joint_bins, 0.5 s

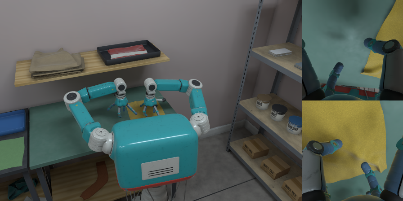R joints 99 41 -61 111 101 -100 -25, 390 -70 862, 0 0 -100, -46 89 0, 51, tips 0 -32 123, 96 0 108, 0 32 123, -93 0 111. L joints 102 49 -67 108 -76 96 56, 425 111 869, 1 0 -100, 89 -45 1, 55, tips 0 34 123, 96 0 108, 0 -35 123, -95 0 110. Torso joints 243. Base. Camera -931 257 1858, 81 -20 -55, -24 -97 0

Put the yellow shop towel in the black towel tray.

124 145 128 131 129 129 46 106 128 127 128 128 128 128 128 129 128 128 128 128 136 107 123 116 128 126 160 112 128 128 128 128 128 128 128 128 128 128 128 128 127 128 128 128
